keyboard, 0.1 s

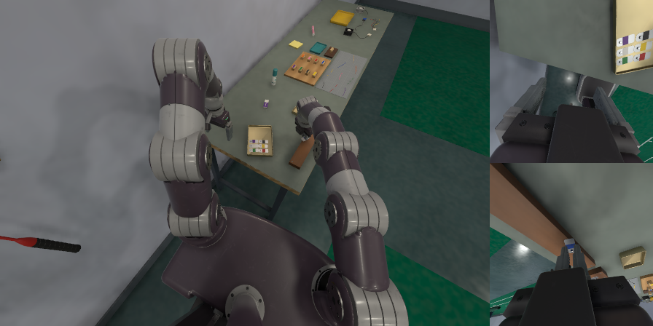R 288 697 561, 27 95 17, -53 0 85, 11. L -110 627 518, 0 100 0, 89 0 -45, 94. Camera 745, 0 86 51, 100 0 0

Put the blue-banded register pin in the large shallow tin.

-
